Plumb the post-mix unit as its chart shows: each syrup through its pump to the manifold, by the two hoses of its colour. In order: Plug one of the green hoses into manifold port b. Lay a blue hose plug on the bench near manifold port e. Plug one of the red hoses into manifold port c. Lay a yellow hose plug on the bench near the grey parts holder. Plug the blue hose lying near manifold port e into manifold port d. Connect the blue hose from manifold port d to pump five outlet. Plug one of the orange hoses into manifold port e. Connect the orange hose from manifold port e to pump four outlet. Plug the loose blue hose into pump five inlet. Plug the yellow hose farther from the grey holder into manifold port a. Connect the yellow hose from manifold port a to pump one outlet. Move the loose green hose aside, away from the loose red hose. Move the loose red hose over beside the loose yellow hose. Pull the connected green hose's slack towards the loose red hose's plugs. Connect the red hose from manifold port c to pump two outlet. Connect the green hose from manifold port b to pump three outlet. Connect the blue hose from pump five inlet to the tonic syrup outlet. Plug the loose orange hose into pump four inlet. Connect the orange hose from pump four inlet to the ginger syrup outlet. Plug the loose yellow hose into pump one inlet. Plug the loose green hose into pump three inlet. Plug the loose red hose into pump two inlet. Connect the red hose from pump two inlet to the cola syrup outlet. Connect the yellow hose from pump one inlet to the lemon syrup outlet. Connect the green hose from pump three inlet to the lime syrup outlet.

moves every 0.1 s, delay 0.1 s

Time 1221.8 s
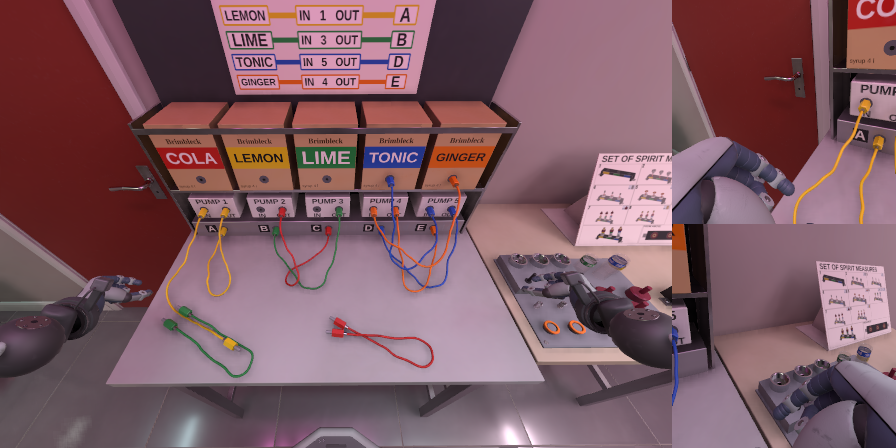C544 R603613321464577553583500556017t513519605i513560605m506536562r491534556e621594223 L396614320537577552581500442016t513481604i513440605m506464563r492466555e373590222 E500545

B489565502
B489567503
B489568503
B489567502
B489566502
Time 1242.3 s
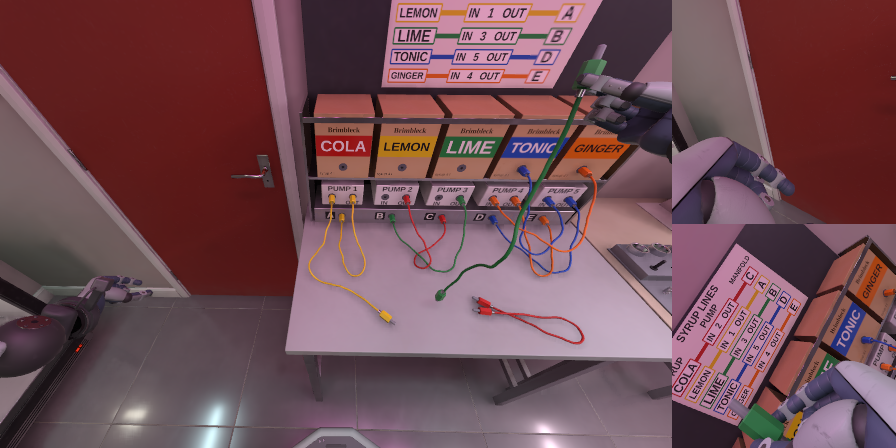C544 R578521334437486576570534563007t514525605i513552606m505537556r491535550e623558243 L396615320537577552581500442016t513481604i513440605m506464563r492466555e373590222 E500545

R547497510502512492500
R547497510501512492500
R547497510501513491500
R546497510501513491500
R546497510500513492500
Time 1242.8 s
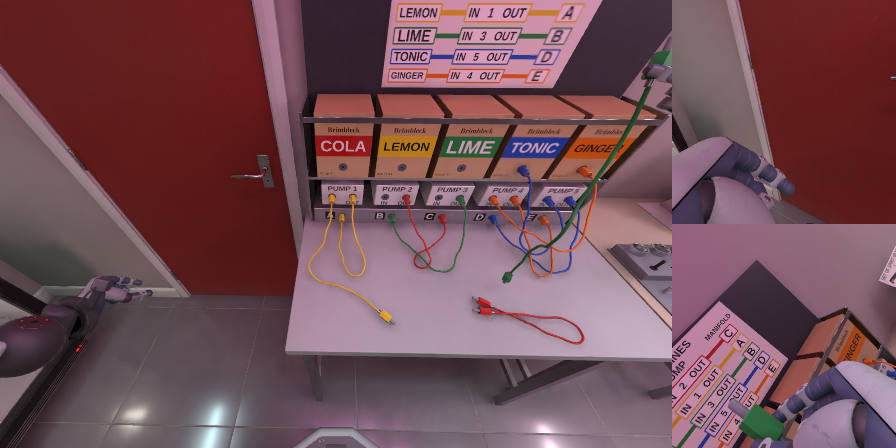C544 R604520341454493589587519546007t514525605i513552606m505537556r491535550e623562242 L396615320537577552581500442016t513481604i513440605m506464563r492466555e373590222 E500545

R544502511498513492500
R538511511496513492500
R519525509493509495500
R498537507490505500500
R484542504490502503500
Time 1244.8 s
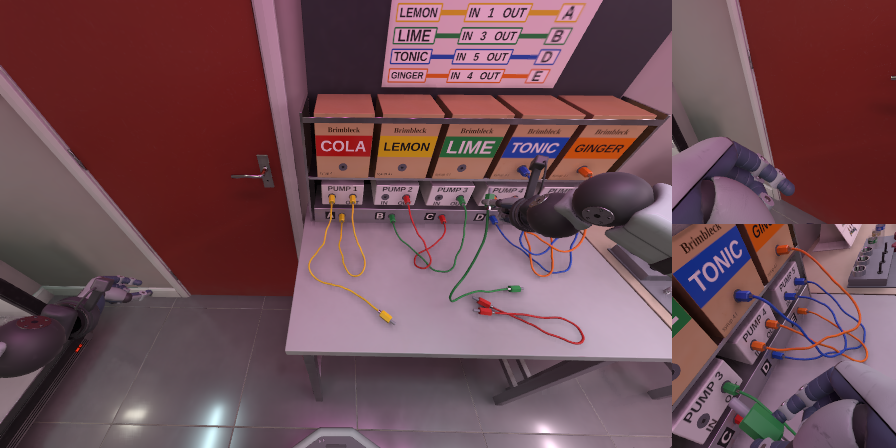C544 R589595363464548580588545513007t514525605i513552606m505537556r491535550e615555267 L396615320537577552581500442016t513481604i513440605m506464563r492466555e373590222 E500545

R487537527491502503500
R491536530492502500500
R497534532492502496500
R502532533493502493500t502507498m500500501
R505529534495501492500t502508498
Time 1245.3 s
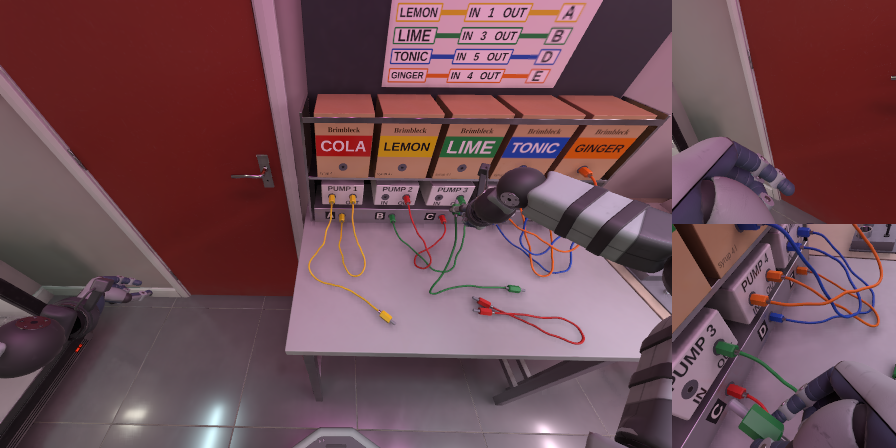C544 R583615379466561572588548501007t514525605i513552606m505537556r491535550e600556287 L396615320537577552581500442016t513481604i513440605m506464563r492466555e373590221 E500545

R506525533496501492500i501493498m500500499
R506519530497501494500t500510497i501490497r500500499
R504512526t500511496i502489496m500500498r500500498
R503507519t500512496i502488496m500500498
R502504511m500500498r500501498
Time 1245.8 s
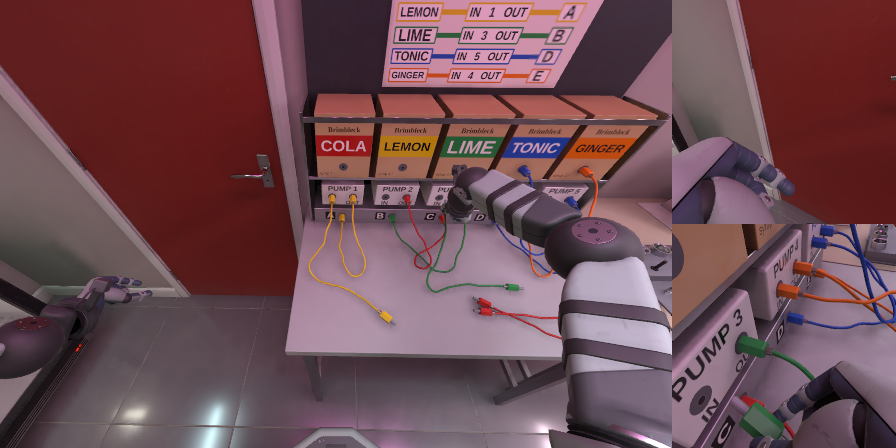C544 R585628396474569567592538497006t515526605i513552606m505537555r491535549e581564302 L397615319537577552581500442016t513481604i513440605m506464563r492466555e374590221 E500545

R501501505t500514496i502486496m500501498
Rt500513496
hold
Rt500512497i502487496
Rt500510497i502489496
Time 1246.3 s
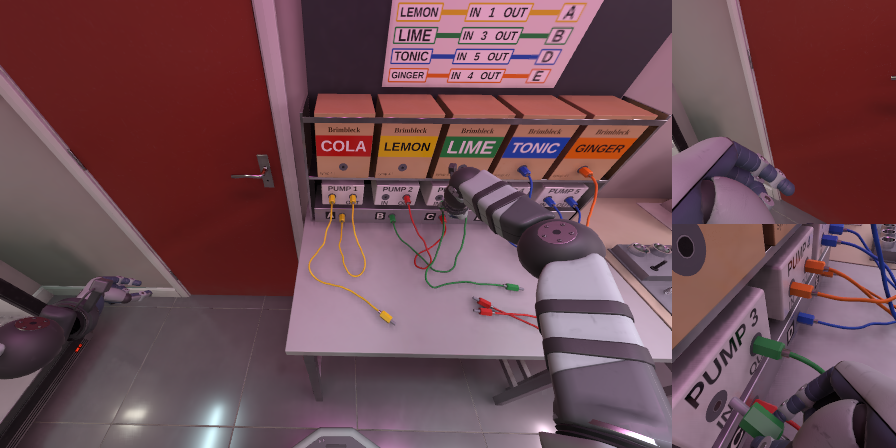C544 R586629400474569568592538497006t515526604i513552606m505538553r491536547e576567304 L396615319537577552581500442016t513481604i513440605m506464563r492466555e374590221 E500545

Rt500509498i501491497
R501500500498499500500t500507498i501493498m500500501
R501502502495496500500m500499502r500499501
R500503502493494501500i501492498
R501504502493495501500
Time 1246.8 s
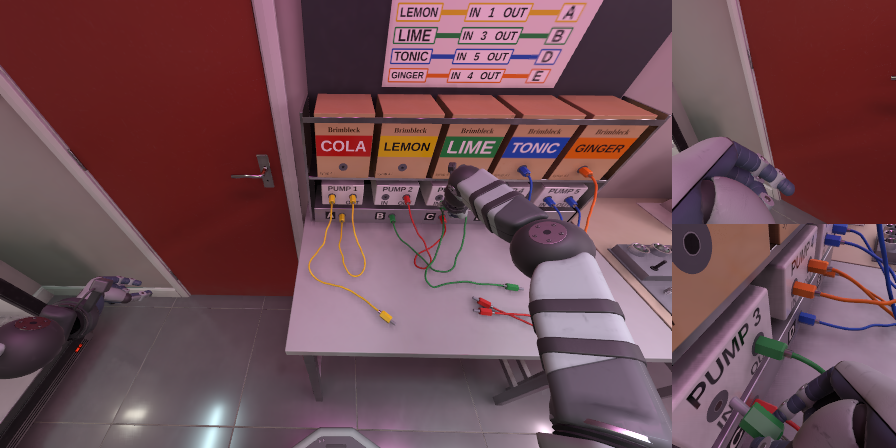C544 R586630401472571564593538498007t515526605i513552606m505538554r491536547e573568305 L396615319537577552581500442016t513481604i513440605m506464563r492466555e374590221 E500545

R502503502494496501500r500500501e464524507
R499500501496497500500
Rt500508498i502491497
R501498497500499500500t500507498i501491497
hold
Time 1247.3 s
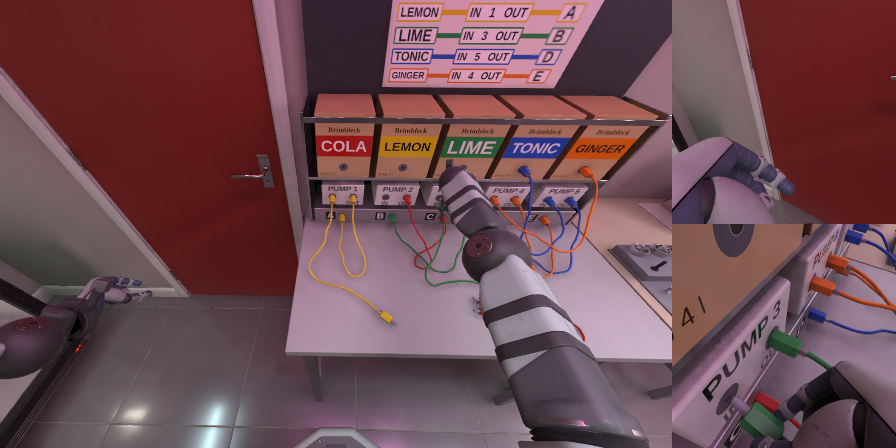C544 R585631402467577555592538501006t515526605i513552606m505537555r491535549e561576308 L397615319537577552581500442016t513481604i513440605m506464563r492466555e374590221 E500545

R502500496t500509497i501490497
Rt500512496i502488496m500501499r500500499
Rt500513496i502487496
Rt500514496i502485495m500501498r500501499
Rt501515495m500500499r500501499
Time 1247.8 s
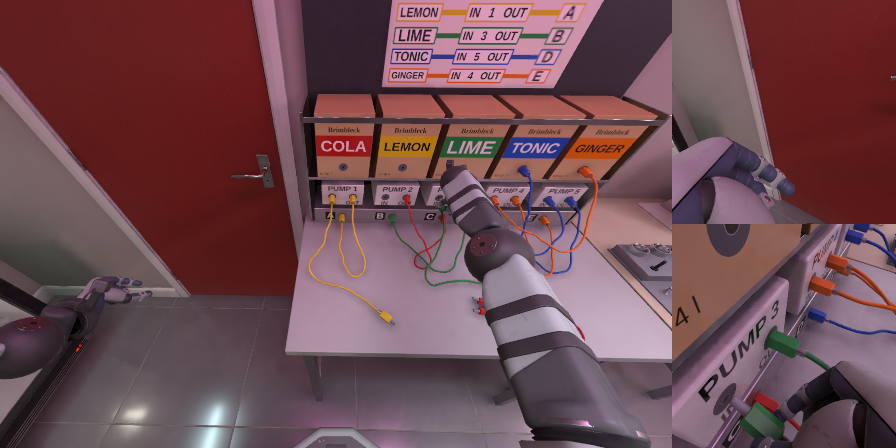C544 R585631402467577555592538502006t515526604i513552606m505538554r491535548e561576308 L396615319537577552581500442016t513481604i513440605m506464563r492466555e374590221 E500545

hold
Rt501514496
hold
hold
R500499498t500513496i502486495
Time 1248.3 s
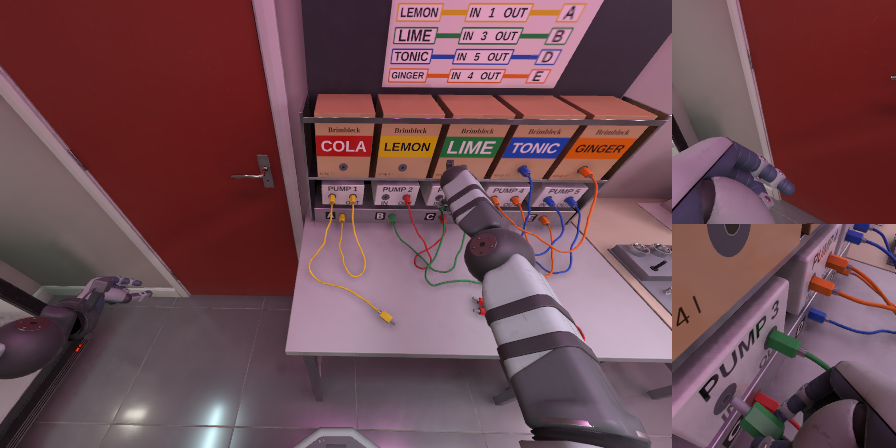C544 R585631402467577555592538502006t515526604i513552606m505538553r491536547e561576308 L396615319537577552581500442016t513481604i513440605m506464563r492466555e374590221 E500545

R500500499500501501500t500512497i502487496
Rt500511497i502488496
R500500499500500501500
R501498501501500501500t500510497i502489497
R501498502i502490497
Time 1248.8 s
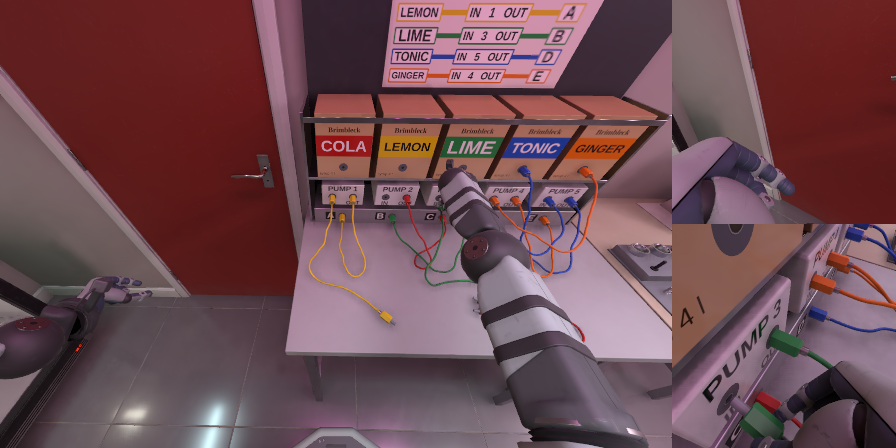C544 R585631403467576555592540501006t514526605i513552606m505538553r491536547e560577308 L397615319537577552581500442016t513481604i513440605m506464563r492466555e374590221 E500545

R502496502t500509497
R503495501i501491497
R503495501i501490497
R502496501t503512497i502487496
R502497500t504517494i503482493
